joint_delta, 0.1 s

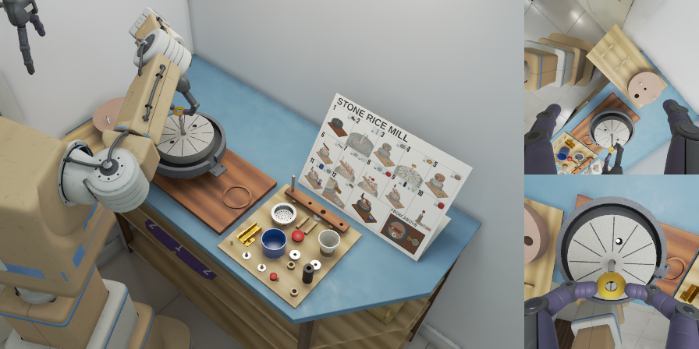R joints 104 3 -131 52 -65 34 -113, 515 -203 229, 1 -1 -100, -26 -97 0, 30, tips 0 -24 130, 0 22 130. L joints 140 -8 -130 65 -74 63 -10, 425 107 462, 1 2 -100, 95 30 2, 126, tips 0 74 146, 0 -74 146. Torso joints 591. Base. Camera -489 -649 1229, 63 13 -77, 20 -98 0

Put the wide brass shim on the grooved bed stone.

R496501497500507500490485t500503499i500496498 Lt500499501i500500500 B500500500
